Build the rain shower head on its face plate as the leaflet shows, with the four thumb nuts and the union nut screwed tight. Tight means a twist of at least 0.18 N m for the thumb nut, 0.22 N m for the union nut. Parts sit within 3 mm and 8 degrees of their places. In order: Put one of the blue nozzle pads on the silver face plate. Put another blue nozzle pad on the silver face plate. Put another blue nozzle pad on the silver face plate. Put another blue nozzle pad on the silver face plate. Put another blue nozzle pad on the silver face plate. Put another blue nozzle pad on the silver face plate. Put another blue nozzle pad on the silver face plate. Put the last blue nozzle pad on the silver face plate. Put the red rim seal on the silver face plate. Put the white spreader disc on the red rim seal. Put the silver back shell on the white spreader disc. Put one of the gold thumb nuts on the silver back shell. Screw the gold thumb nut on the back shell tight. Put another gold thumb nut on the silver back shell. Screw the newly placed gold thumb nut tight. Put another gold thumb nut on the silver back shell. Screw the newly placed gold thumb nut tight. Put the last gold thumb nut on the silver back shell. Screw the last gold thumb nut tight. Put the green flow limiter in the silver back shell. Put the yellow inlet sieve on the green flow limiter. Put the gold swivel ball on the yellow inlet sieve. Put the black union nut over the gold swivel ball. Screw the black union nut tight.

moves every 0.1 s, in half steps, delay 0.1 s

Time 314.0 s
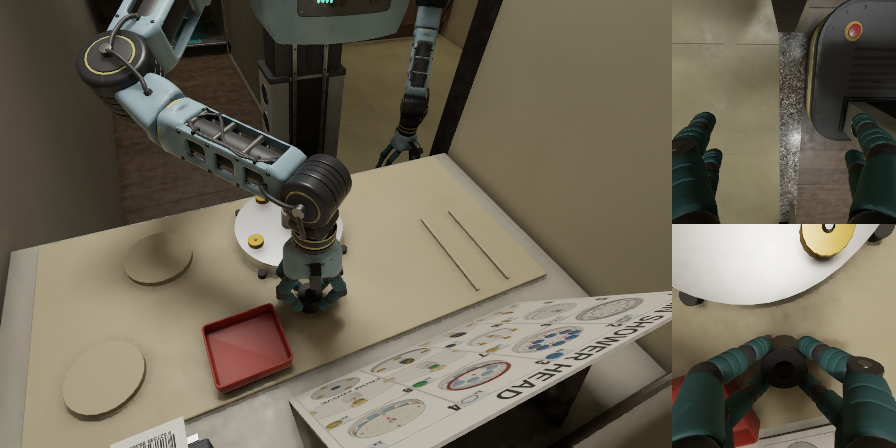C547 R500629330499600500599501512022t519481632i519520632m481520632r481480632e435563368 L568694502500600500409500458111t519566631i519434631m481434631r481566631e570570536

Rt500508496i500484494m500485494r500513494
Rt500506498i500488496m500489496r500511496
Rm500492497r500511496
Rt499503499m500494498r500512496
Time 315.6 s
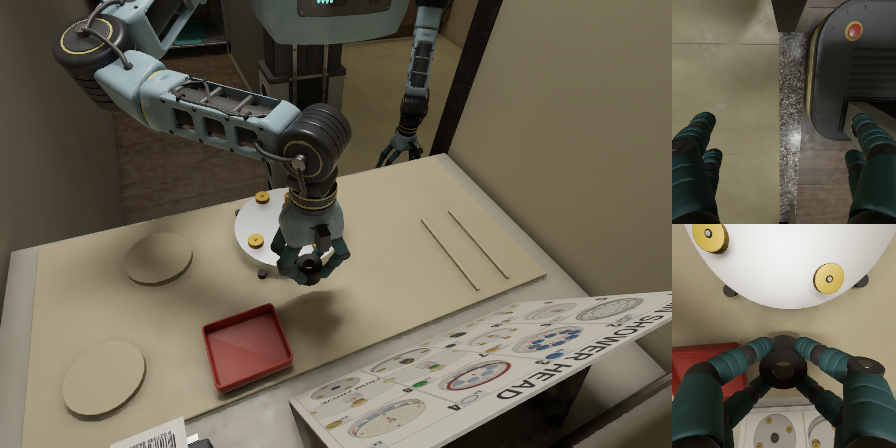C547 R499613335500600499590500543017t519483630i519517630m481517630r481482630e431558368 L568694502500600500409500458111t519566631i519434631m481434631r481566631e570570536

R482434578501368501500t499508497i500484493m500486494r500517493
R481446579501362501500
R481458579501360501500
R481474579501360501500
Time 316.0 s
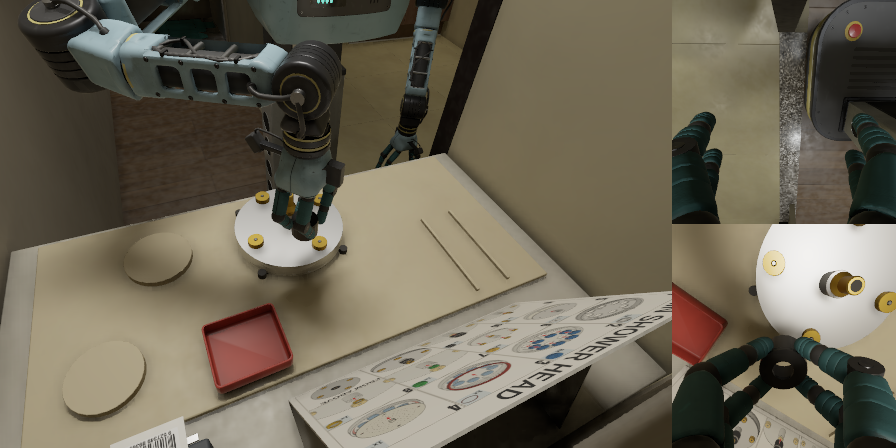C547 R496603348501600499533501594016t519484629i519516630m481516630r481482630e423553369 L568694502500600500409500458111t519566631i519434631m481434631r481566631e570570536

R481488579501360501500
R482498580500362503500
R482500578500362503500
R483500573501372501500e481490510
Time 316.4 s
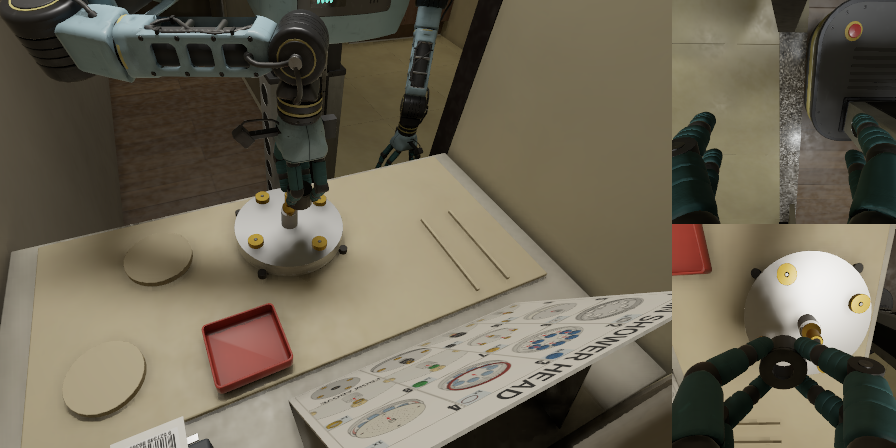C547 R493600361501600499452501588016t519484629i519516630m481516630r481482630e418551371 L568694502500600500409500458111t519566631i519434631m481434631r481566631e570570536

R485500565501388501500e483486507
R487502550501414501500e488490505
R491502535501440501500
R496502520501466501500
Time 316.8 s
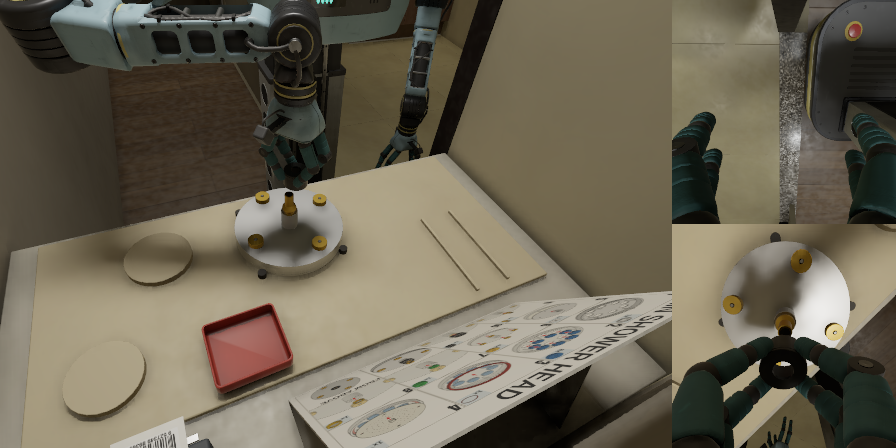C547 R491601372500600499409501542016t519484629i519516630m481516630r481482630e415549372 L568694502500600500409500458111t519566631i519434631m481434631r481566631e570571536

hold
Rt499506498i501487495m501489496r501514494
Rt499504499i501490497m501492498r501511496
Ri501490497m501492498r501511496
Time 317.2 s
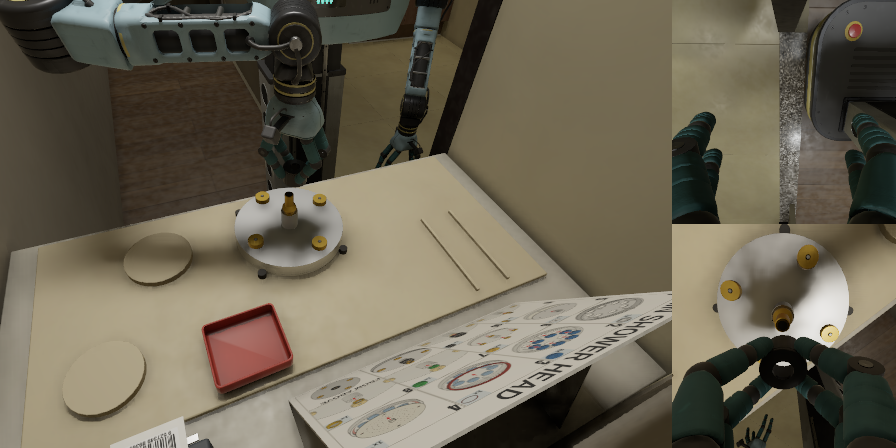C547 R490601374500600500405500532017t519484629i519516630m481516630r481482630e414549372 L568694502500600500409500458111t519566631i519434631m481434631r481566631e570571537

Ri501490497m501492498r501512496
Ri501490496m501491497r501511495
R500500500
hold
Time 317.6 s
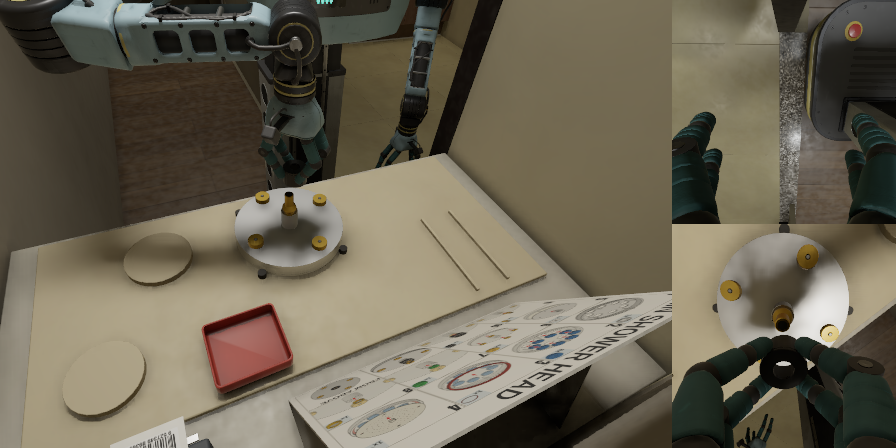C547 R490601374500600500405500532017t519483630i519517630m481517630r481482630e414549372 L568694502500600500409500458111t519566631i519434631m481434631r481566631e570571537

hold
R493504481500496500500t499505498i501488495m501490496r501513495
R488506462500494500500t499506498i501488495m501489496r501514495
R488512460500492500500i501488495m501489496r501514495
R490518472500492500500i501488495m501490496r501514495
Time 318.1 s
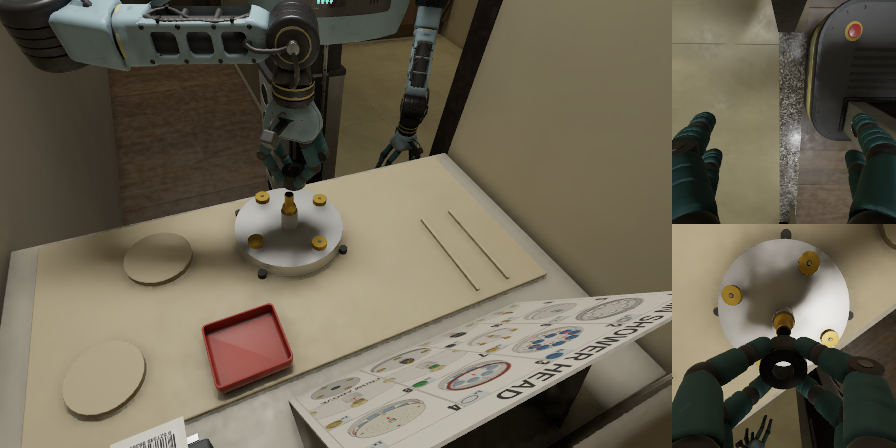C547 R490601371500600500405500531017t519483630i519516630m481517630r481482630e414549373 L568694502500600500409500458111t519566631i519434631m481434631r481566631e570571537

R495526488
R498532496
R500534500
R501530501i501488496m501489497r501514495
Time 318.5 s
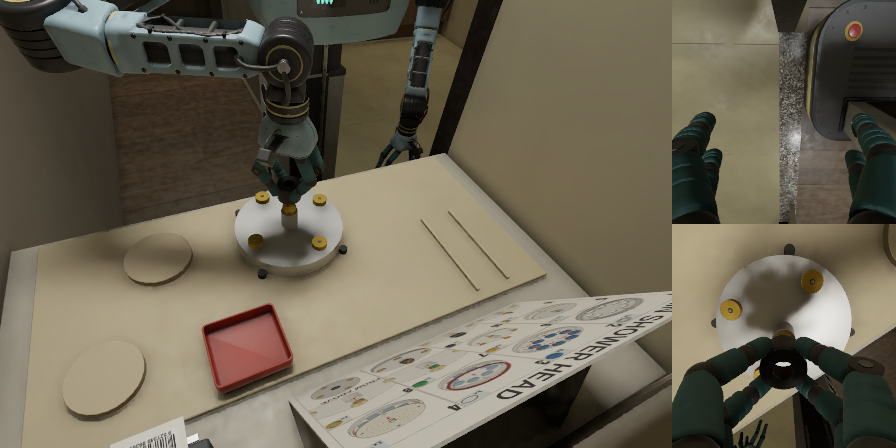C547 R489606367500600500404500527017t519483630i519516630m481517630r481482630e413550374 L568694502500600500409500458111t519566631i519434631m481434631r481566631e570571537

R501524501i501488496m501489497r501514495
R499520501i501488496m501489497r501514495
R499520501i501488495m501489496r501514495
R499520501i501488495m501489496r501514495
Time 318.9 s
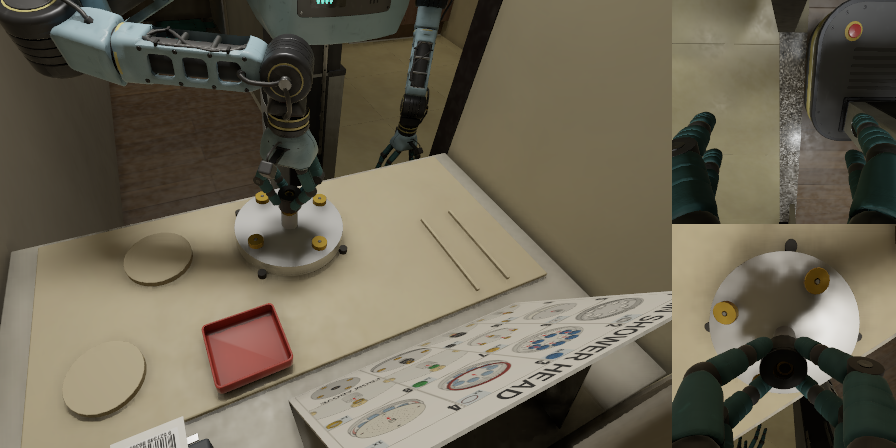C547 R489610367500600500404500527017t519483630i519517630m481517630r481482630e413551374 L568694502500600500409500458111t519566631i519434631m481434631r481566631e570571537

R499520501i501488496m501489496r501514495
R499518501i501488496m501489496r501514495
R499514501i501488496m501489496r501514495
R500510500499508499500i501488495m501489496r501514495
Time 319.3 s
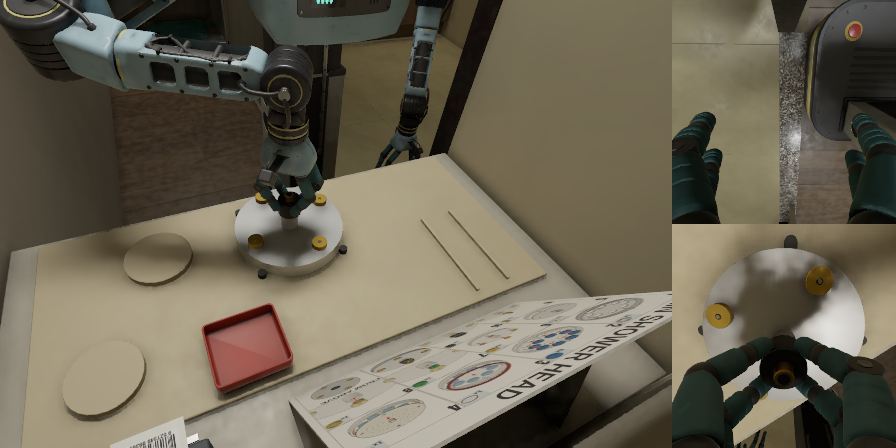C547 R489614367500600500404500527017t519483630i519517630m481517630r481482630e413552374 L568694502500600500409500458111t519566631i519434631m481434631r481566631e570571537

R500506500499548499500i501488495m501489496r501514495
R500502500499594499500i501486494m501488495r501515494
R500502500501630499500t499508498i501484494m501486494r501517493
R500502500501644499500t499509497i501483493m501484493r501519492
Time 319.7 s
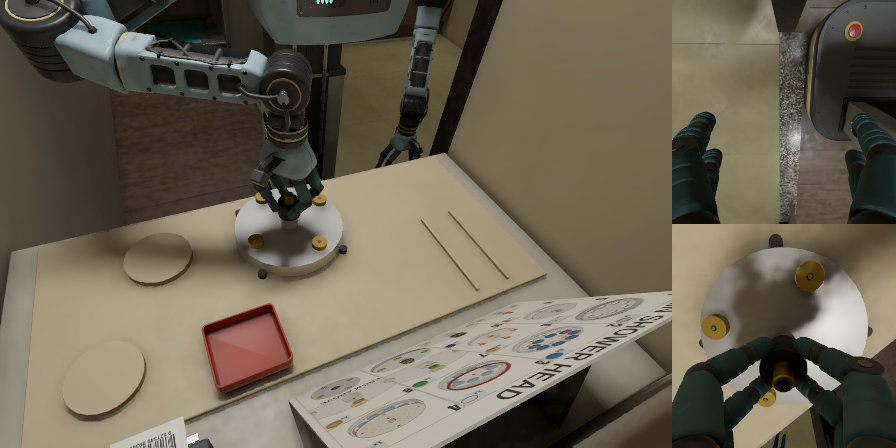C547 R488615367500600500413500549017t519483630i519516630m481516630r481482630e413553375 L567694502500600500409500458111t519566631i519434631m481434631r481566631e570571537

R500502500501648499500t499510497i501482492m501483493r501520491
R500502500500648500500i502482492m502483493r501520491
R500502500500648500500i502482492m502483493r501520491e501506501
R500502500500648500500i502482492m502483493r502520491
